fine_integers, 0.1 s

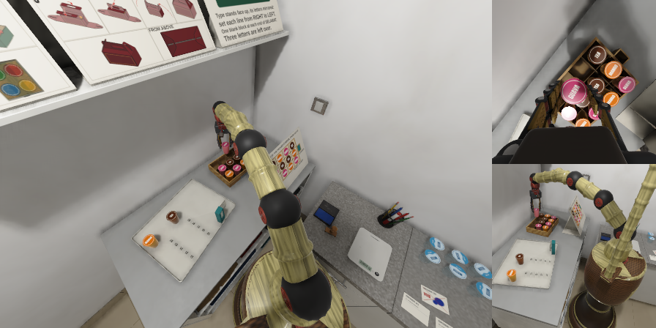R 874 38 1007, 9 -2 -100, -29 -96 0, 52. Base. Camera 57 168 1751, 62 -21 -76, -32 -95 0
87436,3780,100669,30925,-4656,1465,5207,0,0,0

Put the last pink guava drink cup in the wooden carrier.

89399,947,99127,30884,-4661,1600,4334,-2,1,0
